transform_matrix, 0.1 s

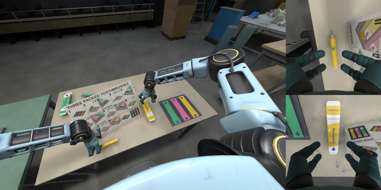R 512 -203 1003, 14 -1 -99, 0 100 -1, 63, tips 19 -40 131, 19 40 131, -19 40 131, -19 -40 132. L 350 177 938, -1 0 -100, 100 -5 -1, 34, tips 19 25 110, 19 -25 111, -19 -25 111, -19 25 110. Base. Head -20 50. Camera 127 -27 1566, 60 -22 -77, -34 -94 0
right matrix: -0.991 0.002 0.136 0.512 0.002 1.000 -0.006 -0.203 -0.136 -0.005 -0.991 1.003; gripper: 0.063; thumb: 0.019 -0.040 0.131; index: 0.019 0.040 0.131; middle: -0.019 0.040 0.131; ring: -0.019 -0.040 0.132
left matrix: 0.051 0.999 -0.013 0.350 0.999 -0.051 0.004 0.177 0.004 -0.013 -1.000 0.938; gripper: 0.034; thumb: 0.019 0.025 0.110; index: 0.019 -0.025 0.111; middle: -0.019 -0.025 0.111; ring: -0.019 0.025 0.110
base: 0.000 0.000 0.000
head: -0.351 0.878

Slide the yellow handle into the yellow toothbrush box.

right matrix: -0.985 0.003 0.174 0.526 0.002 1.000 -0.001 -0.199 -0.174 -0.001 -0.985 0.951; gripper: 0.067; thumb: 0.019 -0.041 0.131; index: 0.019 0.042 0.131; middle: -0.019 0.042 0.131; ring: -0.019 -0.041 0.131
left matrix: -0.054 0.999 -0.005 0.349 0.999 0.054 0.000 0.178 0.001 -0.005 -1.000 0.913; gripper: 0.030; thumb: 0.019 0.023 0.109; index: 0.019 -0.021 0.108; middle: -0.019 -0.021 0.108; ring: -0.019 0.021 0.108
head: -0.349 0.877
